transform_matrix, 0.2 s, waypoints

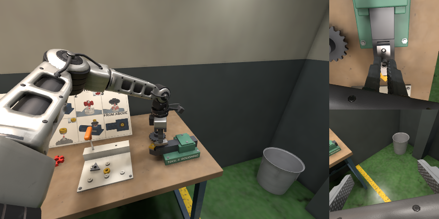R 165 -330 426, 85 23 -47, 32 -94 12, 110. L 502 361 110, 0 0 -100, -80 -61 0, 12. Base. Head 36 26. Camera 114 55 496, 72 53 -44, 59 -81 0
right matrix: 0.415 0.320 0.852 0.165 0.251 -0.940 0.231 -0.330 0.875 0.118 -0.470 0.426; gripper: 0.110
left matrix: 0.607 -0.795 0.001 0.502 -0.795 -0.607 0.001 0.361 0.000 -0.001 -1.000 0.110; gripper: 0.012
base: 0.000 0.000 0.000
head: 0.634 0.459

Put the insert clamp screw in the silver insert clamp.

right matrix: 0.415 0.320 0.852 0.165 0.251 -0.940 0.231 -0.330 0.874 0.118 -0.470 0.426
left matrix: 0.170 -0.985 0.001 0.501 -0.985 -0.170 0.001 0.361 -0.001 -0.002 -1.000 0.109; gripper: 0.008
base: 0.000 0.000 -0.001
